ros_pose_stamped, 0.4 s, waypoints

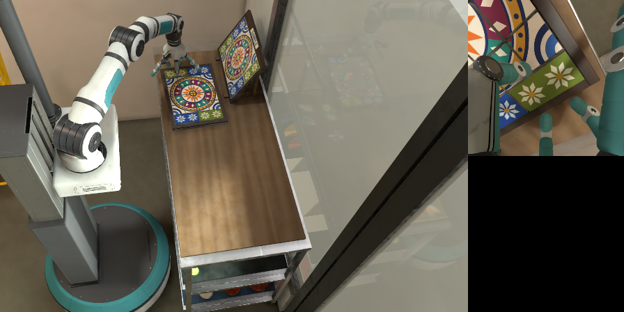R 419 598 63, 0 -6 -100, -3 100 -6, 68, tips 0 -42 147, 107 -35 135, 24 34 147, -24 34 146, -109 -35 133. Base. Camera 302 -840 1539, 17 53 -83, 98 -18 9
pose: {position: {x: 0.4186, y: 0.5977, z: 0.0634}, orientation: {x: -0.016, y: 0.999, z: -0.029, w: 0.000}}
gripper: {position: 0.0679}
thumb: {thumb_x: 0.0000, thumb_y: -0.0424, thumb_z: 0.1468}
index: {index_x: 0.1070, index_y: -0.0346, index_z: 0.1346}
middle: {middle_x: 0.0242, middle_y: 0.0340, middle_z: 0.1466}
ring: {ring_x: -0.0243, ring_y: 0.0338, ring_z: 0.1464}
little: {little_x: -0.1088, little_y: -0.0353, little_z: 0.1328}
base: {forward: 0.0000, left: 0.0000, turn_left: 0.000}

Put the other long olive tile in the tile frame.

pose: {position: {x: 0.3907, y: 0.5487, z: 0.1261}, orientation: {x: 0.172, y: 0.985, z: -0.017, w: -0.002}}
gripper: {position: 0.0986}
thumb: {thumb_x: 0.0000, thumb_y: -0.0586, thumb_z: 0.1463}
index: {index_x: 0.1123, index_y: -0.0360, index_z: 0.1295}
middle: {middle_x: 0.0344, middle_y: 0.0473, middle_z: 0.1466}
ring: {ring_x: -0.0345, ring_y: 0.0472, ring_z: 0.1465}
little: {little_x: -0.1124, little_y: -0.0368, little_z: 0.1300}
base: {forward: 0.0000, left: 0.0001, turn_left: 0.000}
